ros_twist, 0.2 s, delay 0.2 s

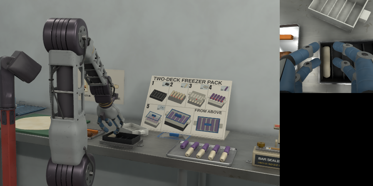R 751 79 61, 58 8 -81, 1 -100 -9, 25, tips 18 -21 147, 18 21 147, -18 21 147, -18 -20 146. Base. Camera -554 -595 432, 91 38 -14, 39 -92 3

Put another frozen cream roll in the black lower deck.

twist: {linear: {x: -0.018, y: -0.196, z: 0.024}, angular: {x: -0.09, y: -0.02, z: 0.00}}
gripper: {position: 0.025}
thumb: {thumb_x: 0.000, thumb_y: 0.000, thumb_z: 0.000}
index: {index_x: 0.000, index_y: 0.000, index_z: 0.000}
middle: {middle_x: 0.000, middle_y: 0.000, middle_z: 0.000}
ring: {ring_x: 0.000, ring_y: 0.000, ring_z: 0.000}
cmd_vel: {linear: {x: 0.000, y: 0.000}, angular: {z: 0.00}}
